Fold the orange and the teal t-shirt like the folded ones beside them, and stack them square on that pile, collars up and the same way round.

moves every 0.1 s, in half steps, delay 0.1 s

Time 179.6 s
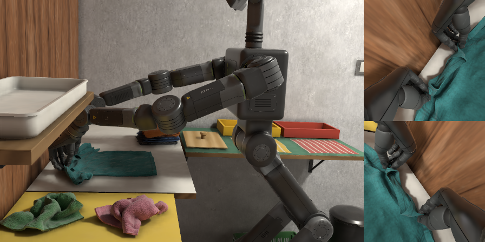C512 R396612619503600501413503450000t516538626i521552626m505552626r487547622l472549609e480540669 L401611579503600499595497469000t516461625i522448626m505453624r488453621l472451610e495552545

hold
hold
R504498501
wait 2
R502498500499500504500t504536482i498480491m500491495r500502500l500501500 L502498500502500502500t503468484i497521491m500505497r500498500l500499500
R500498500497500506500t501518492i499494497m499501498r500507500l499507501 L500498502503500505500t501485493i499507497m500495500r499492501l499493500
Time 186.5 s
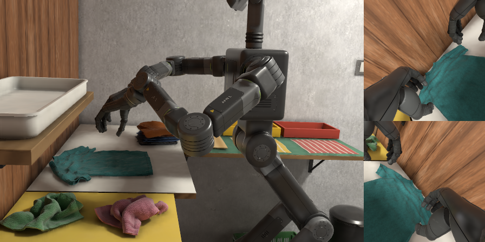C512 R438577631485599492413483454040t515519624i521574625m504574625r488575622l473577609e495525720 L443577581484599504595517473040t515481624i521425626m504426625r488425622l472424610e515559510

R556562517506492487500 L568562518496500485500
R552556516506492489500 L562556518496500487500
R548556515506494489500e511510510 L556556515496500487500
R542554515505494491500 L551554514496500489500
R535548509505496493500 L543548511497500491500
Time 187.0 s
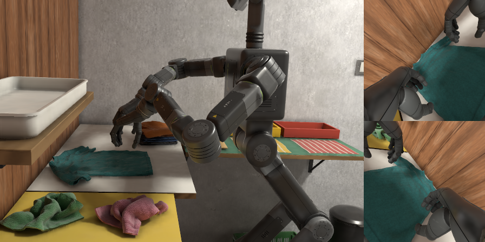C512 R450591636495600497414494449040t515519624i521574625m504574625r488575622l473577609e499529723 L458590586494600502596506472040t515481624i521425626m504426625r488425622l472424610e520564510

R531546509505496493500 L537546510499500494500
R527544508 L531544507499500496500
R519542507 L525542506499500496500
R516540504500500498500 L519540505
R512538504 L514538504
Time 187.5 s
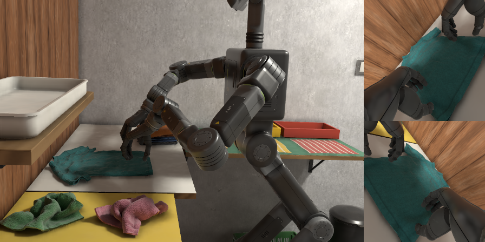C512 R457603638500600500416500446040t515519624i521574625m504574625r488575622l473577609e500533724 L466603588500600500596500473040t515481624i521425626m504426625r488425622l472424610e524570511

R508532503 L510534503
R506528503 L508528501
R504522501 L504522501
R502516498 L502516498
R500510498 L502512498
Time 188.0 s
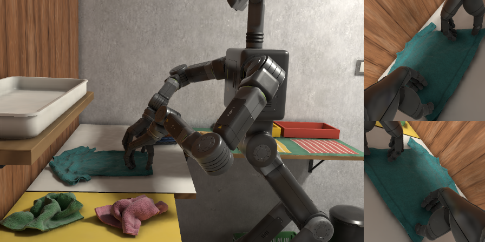C512 R459612639500600500416501446040t515519624i521574625m504574625r488575622l473577609e502538724 L468611589501600500596499473040t515481624i521425626m504426625r488425622l472424610e528573512

R500508498 L502508498
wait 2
R502502500t501501500
Rm500501501
L500502498i500501500
L498502498
Ri500501501m500502501
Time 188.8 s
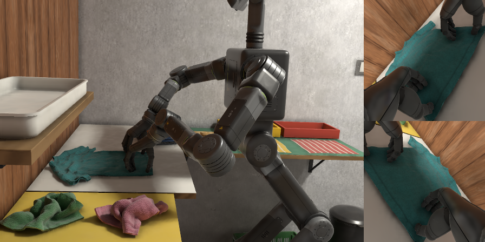C512 R459613639500600500416500446040t515519624i521574625m504574625r488575622l473577609e502539724 L469613589500600500596500472040t515481624i521426626m504426625r488425622l472424610e529574512

Rt501501500 L500502498
hold
Ri500501500 Li500500499
R504502501 L502502498t501500500
R512502500 L509502497500502500500
R523502497500502500500e504500503 L519502497500504500500
R531502499500504500500 L525502498
R535502499 L527502498500504500500i500500501
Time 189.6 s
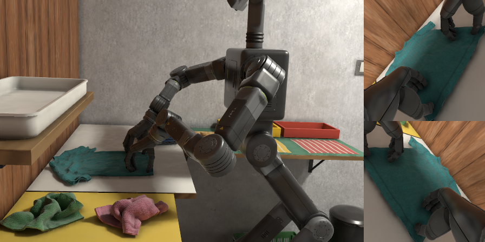C512 R460613639500600500416500446040t515520624i521575626m504575626r488575622l473577609e502539724 L470613589500600500596500471040t515480624i521426625m504425625r488425622l472424610e530574511

R535502499500504498500m501500500 L527502498
R533502499500504498500t500499500 L527502498500504498500e506496487
R533502499500504498500i500499499m500499499 L527502498500504498500
R533502499500504498500 L525502496
R533502499t500499500 L527502498498504500500t500501501
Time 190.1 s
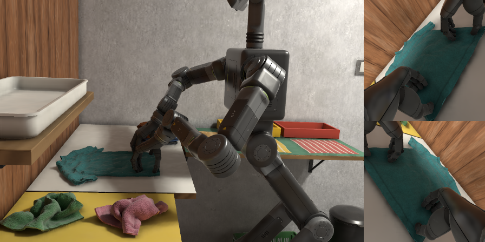C512 R468613639500600500414500449040t515520624i521575626m504575625r488575622l473577609e504541726 L476613589500600500595500468040t515480624i521425626m504425625r488425622l472424610e532573509

R533500499502504500500 L527502498
R533500499502504500500t500498500 L527502498500504498500
R531500499500504500500 L525502496500504498500
R531500499 L525502498500504498500i500501500
R529500498500504500500i500500501m500499501 L525502498
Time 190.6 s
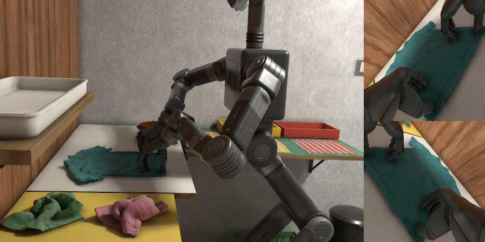C512 R476613639500600500412500452040t515519624i521574625m504575625r488575622l473577609e506543727 L482613588500600500594500466040t515480625i521425626m504425625r488425622l472424610e535573507

R518500499t500503500m500500501r500496500l500496500 L516502498500502500500
R508500499t501508499i500497500m500499500 Lt500501500m500501500
Rm500498499r500496500l500496500e496494499 L502502498t500502499i500501499
Rt500505499r500497500l500497500
Rt500501500
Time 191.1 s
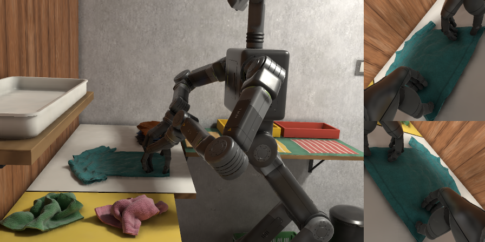C512 R480613639499600500411500454034t516525624i521573625m504574625r488571622l473573609e507544727 L485613588500600500593500464039t515480625i521426625m504426625r488425622l472424610e536573506

Rt500498501r500498500l500498500
hold
R498488500500498498500t500499500 L502490500500502498500t500499500i500499500r500504500l500503500
R496468499m500499500r500499500l500499500 L502468502500504498500t500491499i500503500m500503499r500506500l500505500
R492454501500496500500m500499501 L499454504500506500500t501482497i500508499m500505499
R490454500500494500500t500497501m500500501r500505500l500505500 L499454506500508502500t502478495i500511498m500506498l501503500
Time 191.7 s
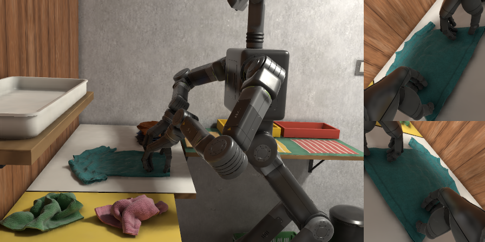C512 R479611639500600501412501453033t515525624i521572625m504573625r488568621l472570610e506542727 L485611588501600500593499463038t515480624i521427625m504427625r488428622l472426610e536573505

R488464502500494500500 L500464510500510500500t501485497m500505499r500503500l501503500
R486474502500494500500 L500474512500510500500t499513503i500494502m500497501r500496500l500497500
R481480503500492500500t500499500 L500482514500512500500
R485488504 L498490510t499516503
R491494503500496500500 L499494506500504500500i500498500
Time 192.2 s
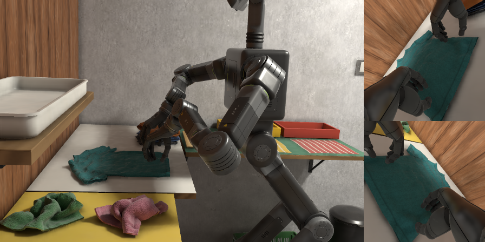C512 R476603640500600500415501448035t515522625i521572625m504572625r488573622l472575610e506537729 L485603591500600500589500455028t515473624i521430625m504429625r488428622l472427610e531570506

L502498500
hold
R498498500 L500498500
R485496506500494500500 L500496516500508500500
R468494511500488500500 L501496535500518500500
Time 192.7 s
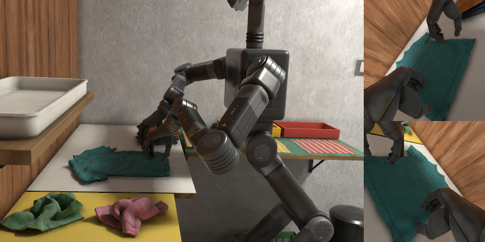C512 R475602640500600500416501446036t515522624i521572625m504572625r488573622l472575610e507536730 L485602592500600500589500454036t515479624i521428625m504428625r488427622l472426610e530570506

R457494516500484500500 L501496547500524500500
R455494517500484500500 L503496547500524500500
R455494517500484500500 L503494547500524500500
R455494515500484500500 L503494547502524500500
R455492515500486500500 L503494545502524500500
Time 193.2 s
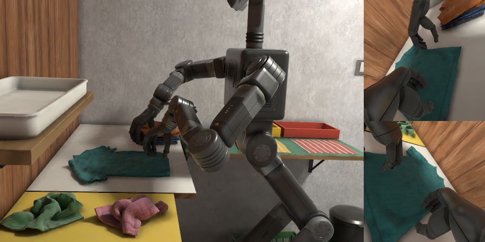C512 R464601644501600501423501436036t515522624i521572625m504572625r488573622l472575610e507531731 L485601602500600499578499438036t515479624i521428625m504428625r488427622l472426610e524571513

R455492515500486500500 L502494543500524500500
R455494515500484502500 L501494545500524500500
R455494515500484502500e489478494 L503494547500524500500
R457494516500484500500 L503494545502524500500
R455492515500484500500 L503494545502524500500
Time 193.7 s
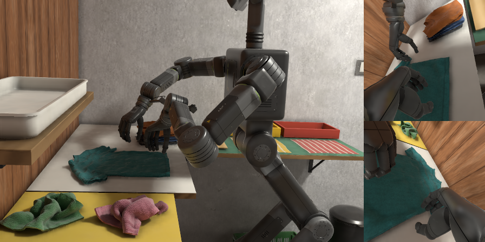C512 R454600647500600501432501427036t515522624i521572625m504572625r488573622l472575610e505527730 L484601613500600499565499424036t515479624i521428625m504428625r488427622l472426610e517570521

R455492515500484500500 L501494545500524500500
R457492516500484502500 L503494545500524500500
R457492516500484502500 L503494545502524500500
R457494516500484500500 L503494545502524500500
R457494516500484500500 L503494545500524500500
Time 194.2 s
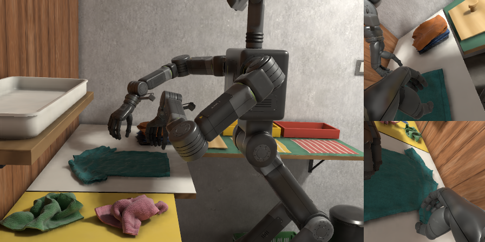C512 R441599652500600500443500418036t515522624i521572625m504572625r488573622l472575610e502525727 L485599626500600500545500411036t515479624i521428625m504428625r488427622l472426610e510569530

R457492514500484500500 L503494545500524500500
R457492516500484500500 L503494545500524500500e476484539
R457492516500484502500 L503494545502524500500e478482539
R455494515502484502500 L503494545502524500500
R457494514502484500500 L504494543502524500500
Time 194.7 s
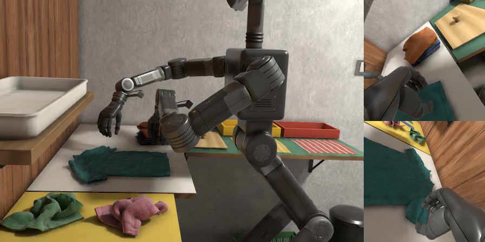C512 R429597656500600500456500410036t515522624i521572625m504572625r488573622l472575610e498528722 L485598639500600500525500403036t515479624i521428625m504428625r488427622l472426610e504565540

R472494508500490500500 L504494529500516500500
hold
hold
hold
hold
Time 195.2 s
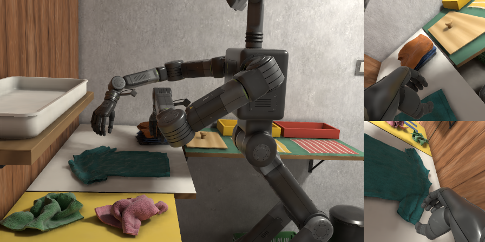C512 R423597658500600500462500407036t515522624i521572625m504572625r488573622l472575610e494530718 L485598645500600499513499401036t515479624i521428625m504428625r488427622l472426610e501563546

hold
R500498500
R500498498
hold
hold
hold
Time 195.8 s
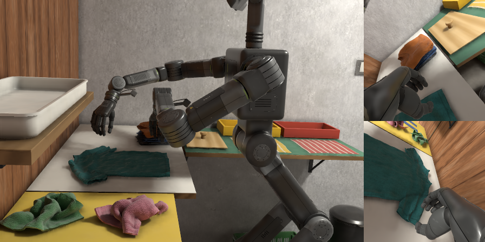C512 R422597658500600500462500407036t515522624i521572625m504572625r488573622l472575610e494530718 L485598645500600500514500401036t515479624i521428625m504428625r488427622l472426610e501563546

R500518490500502500500 L504518499502502500500t500499500r500503500l500503500
R496536483500504500500 L504536499502504500500t500493499i500503500m500501500
R495544479e489518480 L505544497500504500500t500498500i500502500m500502500l500501500
R497540481500504500500e489514482 L505538497500504502500t500495500i500503500l500500499
R498536486 L507534497t501489497i500506498m500504499
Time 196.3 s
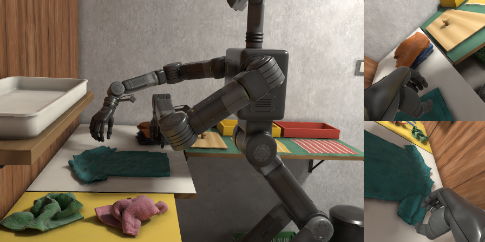C512 R421604655501600500460500408036t515522624i521572625m504572625r488573622l472575610e493533715 L485605645500600500511500401030t515475624i521430625m504429625r488430622l472428610e503566545

R500528490 L504526499500502500500t500499500i500501500m500501500
R501524496 L504522499t500504501
R502520498 L502518500i500497501
R502516498 L502516500
R502514498 L502514498
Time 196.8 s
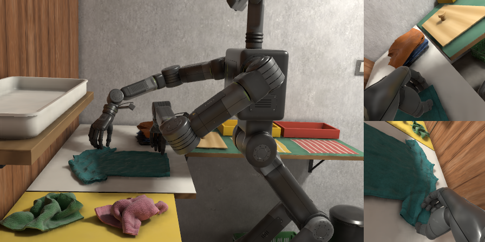C512 R421612654501600500459500409036t515522624i521572625m504572625r488573622l472575610e492537712 L486612645500600500510500400029t515475624i521431625m504430625r488430622l472428609e505569545

R502512498 L502510498
R502506498 L502506498
R502504498i500501500
hold
R502504498502500500500i500501501 L500502498
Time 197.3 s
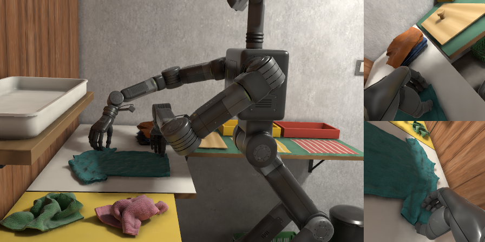C512 R421613653500600499459500409035t515521624i521571625m504572625r488573622l472575610e492539711 L486613645500600500510500400030t515475624i521431625m504430625r488430622l472428609e506570546

Ri500501501
hold
Rt500505500i500496500m500496500r500495500l500496500 L501502496t500495500i500505500m500504500r500505500l501506500
R501504496i500495500 L501502494
R499504494t500505500i500495500m500495500r500495500l500496500 L502502490t500495500i500505500m500505500r500506500
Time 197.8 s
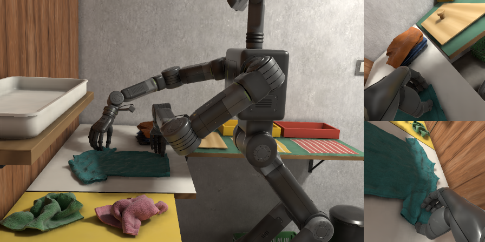C512 R421613653500600500459500409032t515523624i521570626m504570625r488570622l472573610e492539711 L486613645500600500510500400027t515474625i521433625m504432625r488432622l472431609e506570546

R501504494t500504500i500495500m500496500r500495500l500495500 L502502490t500495500i500505500m500505500r500506500l500504500
R501504494t500504500i500495500m500496500r500495500l500495500 L501502492t500495500i500505500r500506500l500504500
R501504494t500504500i500495500m500496500r500495500l500495500 L501502492t500496500i500505500m500505500r500506500l500504500
R501504496t500504500i500495500m500496500r500495500l500494500 L501502492t500495500i500505500m500505500r500506500l500504500
R501504496t500504500i500495500m500496501r500495500l500494500 L503502492t500495500i500506500m500505500r500506500l500504500
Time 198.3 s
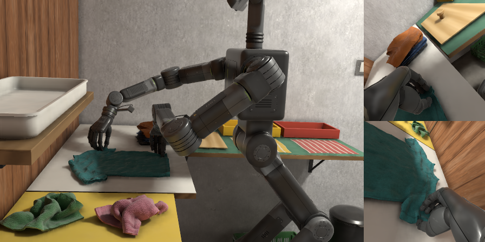C512 R420613651500600500459500409019t515529624i521562625m504563625r488563622l472566610e491539710 L486613643500600500510500400013t515468625i521440626m504439625r488441622l473437609e506570544

R501504496t500504500i500494500m500496501r500495500l500494500 L503502492t500495500i500506500m500505500r500506500l500504500
Rt500505500i500494500m500495500r500495500l500494500 Lt500494500i500507500m500505500r500506500l500504500
R502504498t500505500i500494500m500495500r500495500l500494500 L501504494t500494499i500507499m500505500r500506500l500504500
Rt500505500i500494500m500495500r500495500l501494500 Lt500493500i500508499m500505500r500505499l500504500
Rt500506500i500493499m500495500r500495500l501494500 Lt500493500i500506498m500505500l500504500
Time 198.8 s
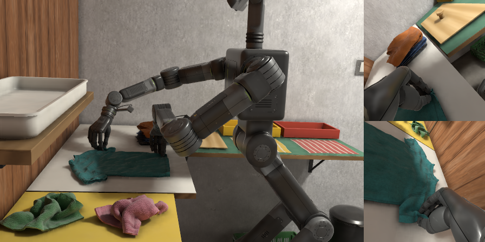C512 R420613650500600500459500409006t515534625i521555626m504556625r488555622l472556610e490539709 L486613642500600500510500400000t515462625i521448626m504446626r488450622l472444609e506570543

R504506501t499506499i500492498m500494499r500495500l501494499 Lt500499500m500506500l500504500
Rt499507499m500494499r500495500 L501504496t500495498m500502499r500501500l500506500
Rt499503499i500497499m500494500r500496500 Lt502481493i499507497m500505497
Rt500504499m500496500l500499500 Lt504467486i498513494m501507495
R502506500t501518494i499490496m500496497 Lt505460480i497517491m501511494
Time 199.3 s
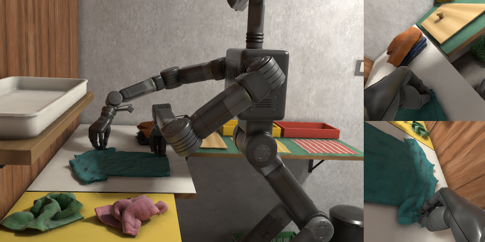C512 R420613650500600500459500409001t515535626i522552626m504551626r488548622l473549609e490539709 L486613642500600500510500400000t514461625i521454624m504449626r487453621l472451609e506570543

Rt503531487i498483493m501493495
R504506501t504540480i497478490m501491494
hold
Rt505538481
hold
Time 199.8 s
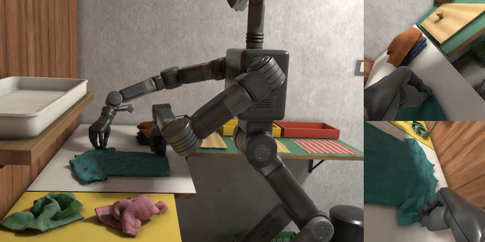C512 R420613650500600500459500409000t516538625i521552626m503551625r488547622l473549609e490539709 L486613642500600500510500400000t512452623i521455624m502449626r487453621l472452609e506570543

Lt508470483
R504502499m501489494 L503502496
R505490495500496498500 L503498494
R504476488502490498500t504538480i497477489m502490495 L501494494502500500500
R503466482502488500500 L501490492m503511494
R503462478504486501500 L503488492504500501500
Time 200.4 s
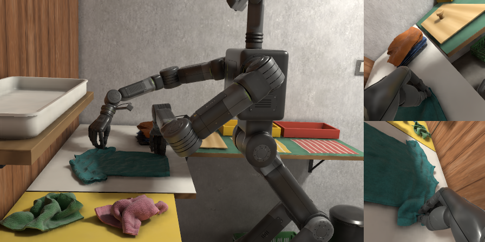C512 R420611649501600501463501407000t516539625i522552626m502548624r488547622l473549609e490538709 L486613642500600501510501400000t512451623i521455624m502449626r487453621l472452609e506570542

R504466476504486499500 L503486490504500501500
R502468474504486499500e485480479 L503488490504500501500
R504472472504484499500 L503490490504500501500
R505472468504482499500 L503490490506500501500
R503476464505482497500 L502490488506500499500
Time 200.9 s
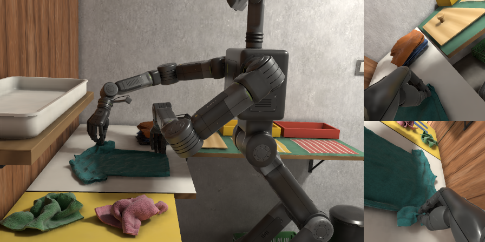C512 R420603643501600504476504403000t517539625i522552626m502548624r488547622l473549609e487534705 L486610640499600504510504401000t512450622i521455624m504447626r488453621l472452609e507570539

R502476460506482499500 L502490488506500499500
R505476454508480499500 L502492486508500501500
R505480456508480499500 L502494486508500501500
R505486470504486499500 L503496490t507472484
hold
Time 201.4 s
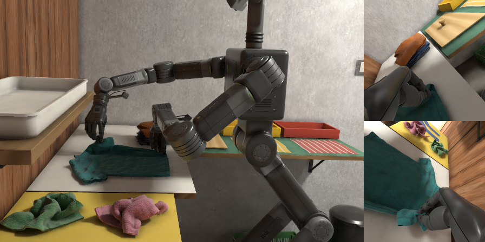C512 R421598633501599510492510401000t517539625i522552626m502548624r488547622l473549609e482531695 L486609637499599510510510401000t512450622i521455624m504447626r488453621l472452609e509570534

hold
hold
hold
hold
R504500476504494501500 L501498492504500501500
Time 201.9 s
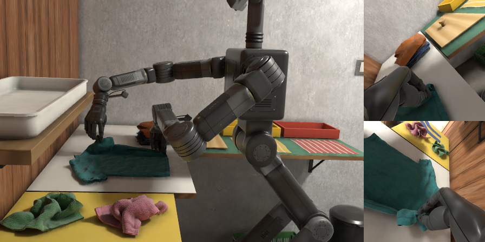C512 R421598633501599510493510401000t517539625i522552626m502548624r488547622l473549609e482531694 L486609637499599510510510401000t512451622i521455624m504447626r488453621l472452609e510570534

R505500454508486501500 L502496486508500501500
R507500442508482501500e482494443 L503496482508500501500
R506500446508484499500 L503498482508500501500
R506500450508484499500 L502498484508500501500
R505504454510484502500 L504500484508500501500
